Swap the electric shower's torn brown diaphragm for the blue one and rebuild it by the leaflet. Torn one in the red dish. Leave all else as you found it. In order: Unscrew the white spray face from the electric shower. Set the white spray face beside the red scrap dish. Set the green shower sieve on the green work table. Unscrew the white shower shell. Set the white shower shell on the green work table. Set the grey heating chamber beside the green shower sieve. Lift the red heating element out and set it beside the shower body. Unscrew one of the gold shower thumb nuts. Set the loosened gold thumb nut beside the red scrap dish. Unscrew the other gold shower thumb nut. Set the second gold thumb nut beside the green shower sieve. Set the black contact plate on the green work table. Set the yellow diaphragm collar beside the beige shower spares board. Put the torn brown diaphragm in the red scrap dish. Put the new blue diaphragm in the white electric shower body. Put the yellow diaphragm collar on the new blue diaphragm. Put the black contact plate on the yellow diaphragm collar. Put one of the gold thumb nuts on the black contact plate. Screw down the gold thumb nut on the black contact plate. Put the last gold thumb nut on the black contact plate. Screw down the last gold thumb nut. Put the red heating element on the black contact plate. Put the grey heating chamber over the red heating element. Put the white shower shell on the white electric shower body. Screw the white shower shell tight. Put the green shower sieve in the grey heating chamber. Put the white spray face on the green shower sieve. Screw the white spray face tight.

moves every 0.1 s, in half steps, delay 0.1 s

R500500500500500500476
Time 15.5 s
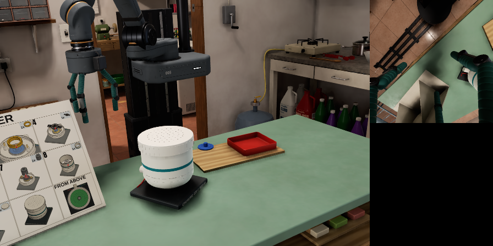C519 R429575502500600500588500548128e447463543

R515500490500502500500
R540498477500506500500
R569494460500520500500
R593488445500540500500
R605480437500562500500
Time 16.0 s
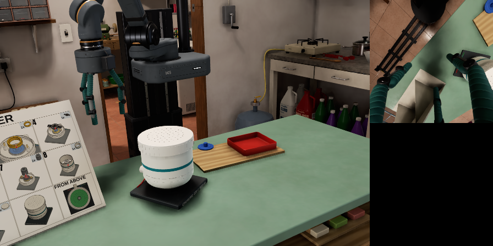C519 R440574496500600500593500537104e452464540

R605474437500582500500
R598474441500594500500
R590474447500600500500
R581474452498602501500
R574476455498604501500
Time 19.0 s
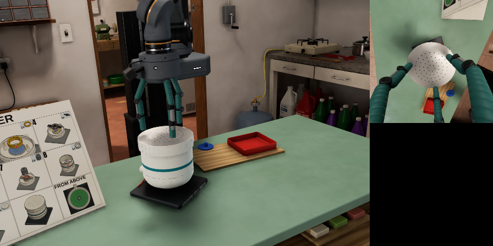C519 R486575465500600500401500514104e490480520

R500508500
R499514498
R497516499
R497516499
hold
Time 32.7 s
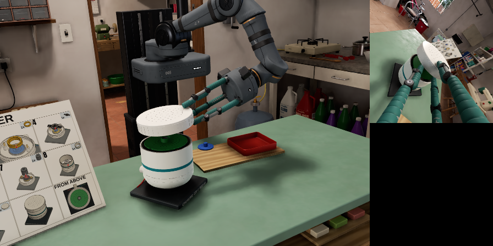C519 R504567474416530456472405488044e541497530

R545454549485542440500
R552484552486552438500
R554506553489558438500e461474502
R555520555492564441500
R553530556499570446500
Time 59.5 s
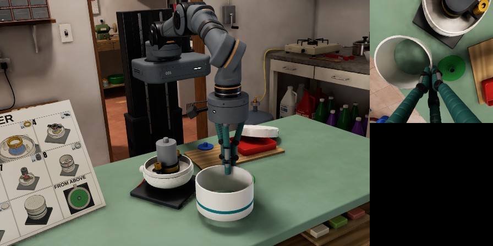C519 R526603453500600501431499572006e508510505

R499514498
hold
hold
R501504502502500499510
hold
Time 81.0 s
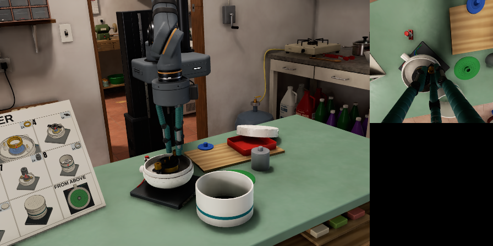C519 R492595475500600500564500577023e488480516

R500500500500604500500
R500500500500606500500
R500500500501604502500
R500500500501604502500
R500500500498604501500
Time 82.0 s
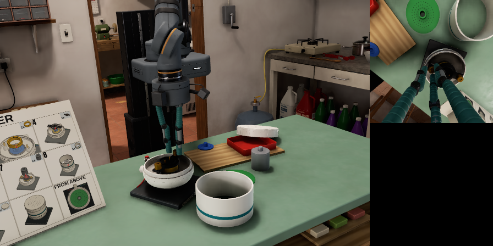C519 R492595475501600500551500414023e492481518

R500500500501604502500
R500500500501604502500
R500500500500604500500
R500500500500604500500
R500500500500604500500
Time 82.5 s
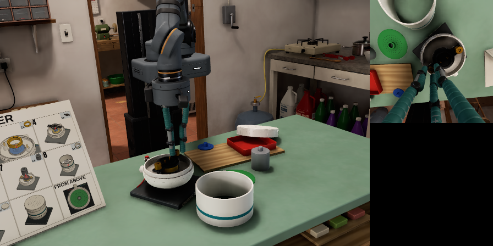C519 R492595474501600500446500416023e494483519

R500500500501604502500
R500500500501598502486
R500500500498560501500
R500502500498510501500
R501500502500454500500
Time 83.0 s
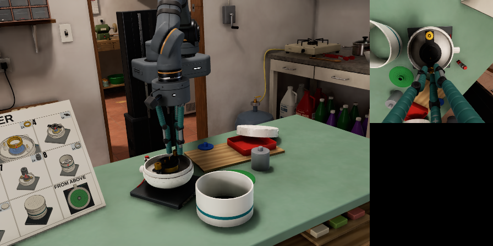C519 R492595474500600500401500485018e496485521

R500500500502410499500
R500500500500392500500
R500500500500390500500
R500500500500390500500
R500500500500390500500
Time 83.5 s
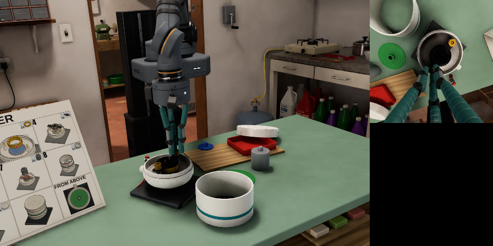C519 R492595474500600500439500421016e495483519

R501500502500392500500
R501500502500392500500
R501500502500390500500
R501500502500390500500
R501500502502390499500
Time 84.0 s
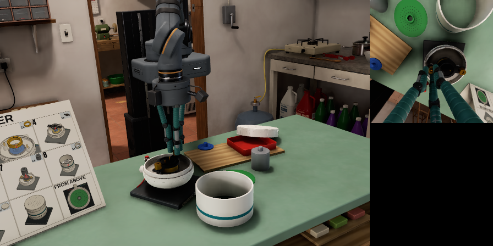C519 R492595474500600500528500404016e493482518

R501500502502390499500
R501500502502390499500
R501500502500392500500
R501500502500392500500
R501500502502390499500
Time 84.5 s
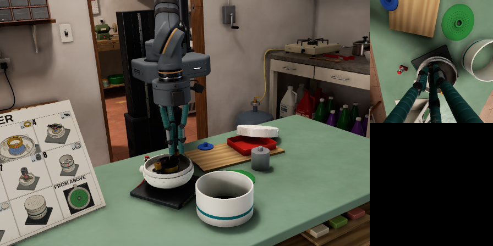C519 R492595474500600499599500486016e491480517

R501500502502390499500
R501498502500390500500
R501498502500390500500
R500498500500390500500
R500498500500392500500
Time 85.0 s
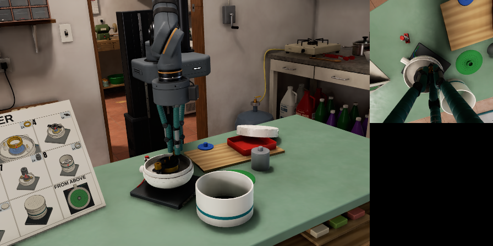C519 R492595474500600500561500579016e488480517

R500498500501392502500
R500498500501390502500
R500498500500390500500
R500498500500390500500
R500498500500390500500
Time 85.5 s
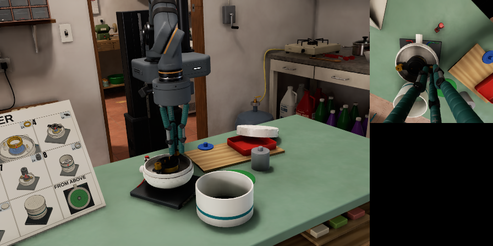C519 R492595475500600500462500593016e486480516

R500498500500390500500
R500498500499398498500
R500498500499436498500
hold
hold
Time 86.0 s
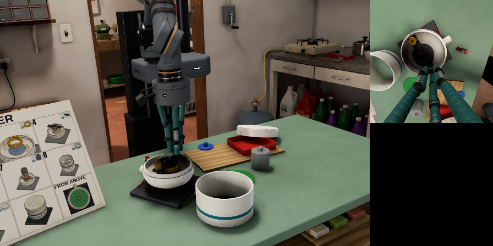C519 R492595475500600500404500528016e484480516

hold
R500498500500546500510
R500498500500594500507
R502500499500610500500
R500502500500610500500
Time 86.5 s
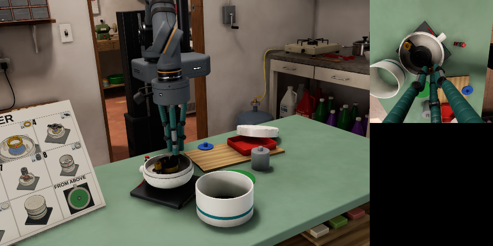C519 R492594475501600500419501558023e484480516

R500500500501610502500
R500500500501610502500
R500500500500608500500
R500500500500608500500
R500500500500610500500
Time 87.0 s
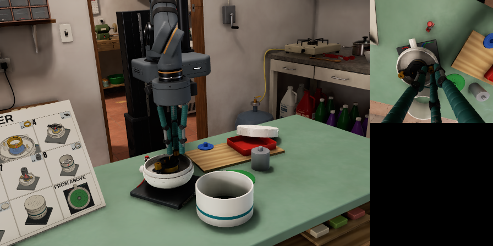C519 R492594474500600500499500600023e487480516

R501500502500610500500
R501500502500610500500
R500500500500610500500
R500500500500610500500
R500500500501608502500
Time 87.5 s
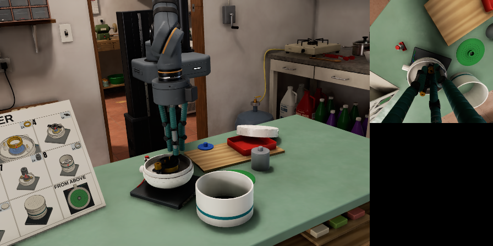C519 R492594475501600500586500551023e489480517

R500500500501608502500
R500500500500610500500
R500500500498610501500
R500500500498610501500
R500500500500610500500
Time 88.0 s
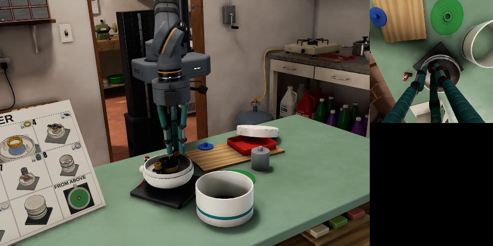C519 R492594474500600500581500442023e491481517

R500500500500608500500
R498500501501608502500
R500500500501610502500
R500500500500610500500
R500500500500610500500
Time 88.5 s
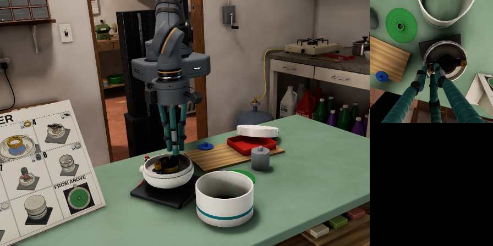C519 R492594475500600500490500400023e493482518

R500500500500610500500
R500500500500608500500
R500500500501608502500
R500500500501602502486
R500500500498562501500
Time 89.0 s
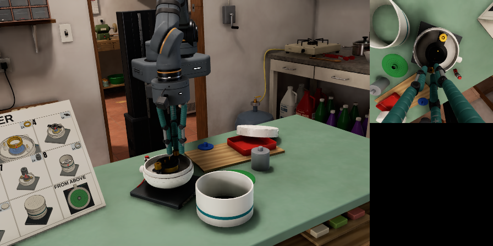C519 R492594475501600500409501458023e495484520

R501500502498512501500
R498500501501456502500
R498500501501410502500
R498500501500392500500
R500500500500390500500
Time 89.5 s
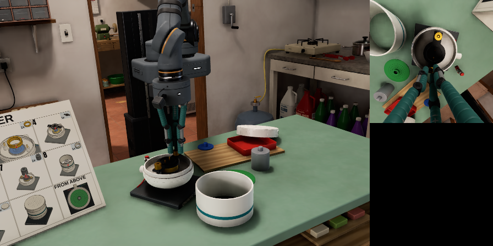C519 R492594474500600500412500452016e495484520

R500500500500390500500
R500500500500390500500
R500500500502390499500
R500500500502392499500
R500500500500392500500
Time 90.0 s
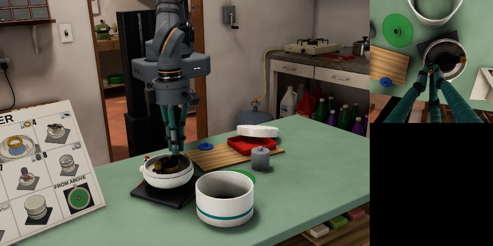C519 R492594474500600500488500401016e493482519

R500500500500390500500
R501500502500390500500
R501500502500390500500
R501498502500390500500
R501498502502390499500
